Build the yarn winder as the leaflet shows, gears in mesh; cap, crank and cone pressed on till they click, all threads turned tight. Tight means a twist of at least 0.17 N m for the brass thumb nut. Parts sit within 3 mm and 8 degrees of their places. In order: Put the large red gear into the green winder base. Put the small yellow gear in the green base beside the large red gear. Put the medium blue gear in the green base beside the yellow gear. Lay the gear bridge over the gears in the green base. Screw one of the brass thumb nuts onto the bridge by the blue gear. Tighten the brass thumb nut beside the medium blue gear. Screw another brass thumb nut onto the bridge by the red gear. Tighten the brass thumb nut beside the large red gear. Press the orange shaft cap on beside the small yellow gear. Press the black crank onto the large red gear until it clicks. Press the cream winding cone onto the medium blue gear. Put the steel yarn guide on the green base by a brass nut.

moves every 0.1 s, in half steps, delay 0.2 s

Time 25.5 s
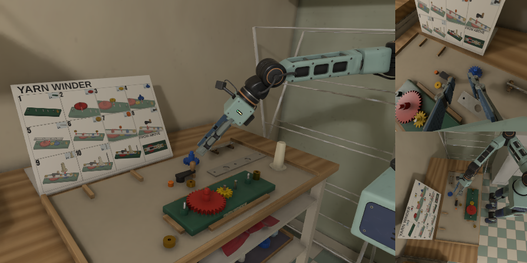C520 R507578445440579508513499599039e637509440

R490520527501518506500
R496526509
hold
R502504500
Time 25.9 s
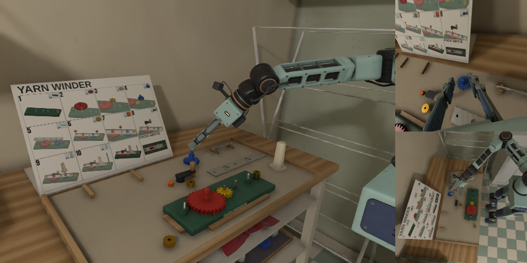C520 R503581455438576521533500594039e634514441

hold
hold
R498508500500500500497
R496516501500500500494
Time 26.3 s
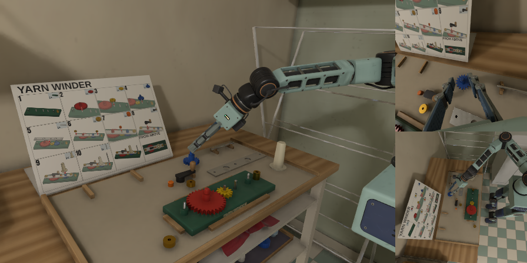C520 R503582455438575522533500594039e634516441

R495528503
R493538504
R492534502
R496520501
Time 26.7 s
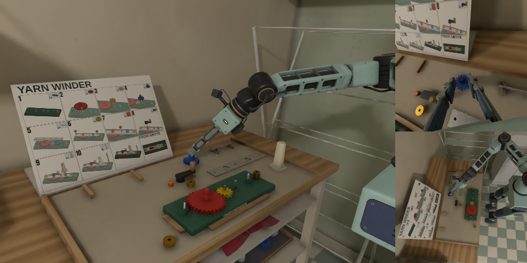C520 R502587455438576522533500594034e633518441

R500512500
hold
hold
R500500500500500500476
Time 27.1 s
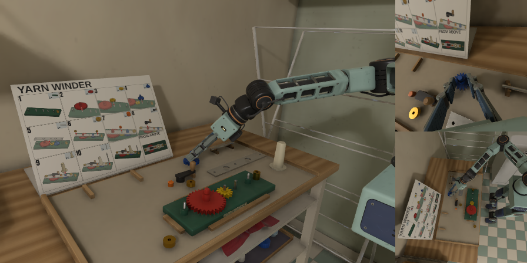C520 R502591455438575522533500594033e631521442

hold
hold
hold
hold
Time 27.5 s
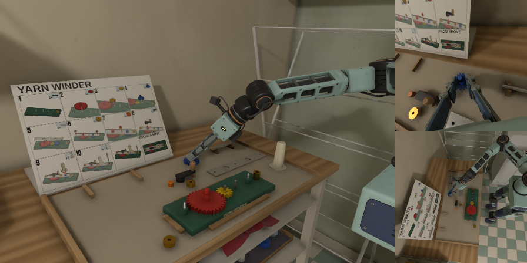C520 R502591455438575522533500594019e631521442

hold
hold
hold
R500492500
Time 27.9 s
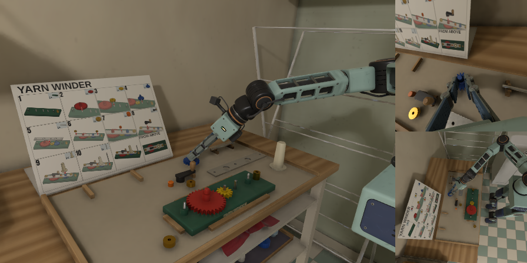C520 R502591455438575522533500594018e631521442

R500482500e502496500
R500466500
R501454498500498500500
R507452486500494498500
R518460473500488498500
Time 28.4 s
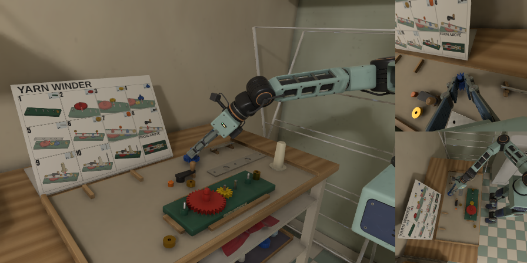C520 R502589455438576522533500594018e632519442

R533474451499478496500e536470487
R547486429499468496500e547474480
R557496414499462496500e560476475
R564500406497458497500e559480471
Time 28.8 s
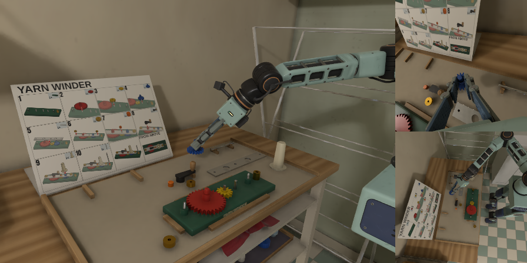C520 R506579449438577516524499597018e636511440

R567502401498456499500e566490467
R566502399496456501500e561502464
R558500410497460503500e557514465
R551502422497464505500e550522467
